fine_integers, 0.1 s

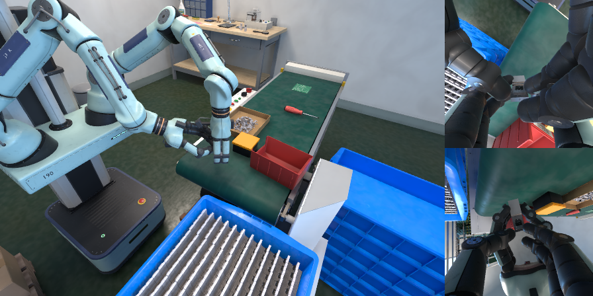R 663 192 899, 71 54 -44, -50 84 22, 12, tips 0 -18 176, 15 17 178, -15 16 178. L 686 210 845, 4 -3 -100, -60 80 -4, 17, tips 0 21 177, 15 -19 178, -15 -19 177. Camera 998 -307 1381, -39 67 -64, 85 53 3
66262,19235,89885,-4123,20343,5607,1203,0,-1801,17649,1517,1656,17812,-1517,1648,17793,68568,20969,84483,-9790,29576,-597,1737,0,2102,17682,1517,-1867,17758,-1517,-1903,17741

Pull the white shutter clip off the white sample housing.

66151,19408,89865,-4434,20223,5296,1231,0,-1852,17654,1517,1656,17815,-1517,1684,17805,68572,20974,84482,-9791,29577,-597,254,0,-96,16762,1517,-36,17005,-1517,12,16907
